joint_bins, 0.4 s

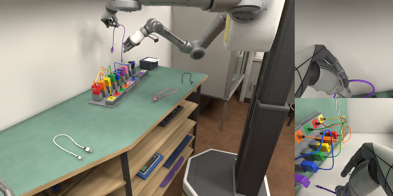R joints 28 18 -20 111 30 -67 -60, 718 -126 1060, 76 -11 -65, 14 99 0, 11, tips 15 31 134, 16 70 136, 7 47 80, -11 43 71. L joints 89 33 -81 84 66 -39 88, 774 -112 1207, -7 -57 -82, -99 12 0, 0, tips 19 -46 123, 20 -55 124, 7 -49 68, -11 -47 60. Torso joints 849. Base. Camera 151 986 1373, 32 -82 -48, -94 -34 -4

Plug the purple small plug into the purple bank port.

123 145 132 112 187 158 75 27 128 128 128 128 128 128 128 128 128 128 128 128 128 128 128 128 128 128 128 0 128 128 128 128 128 128 128 128 128 128 128 128 128 128 128 128
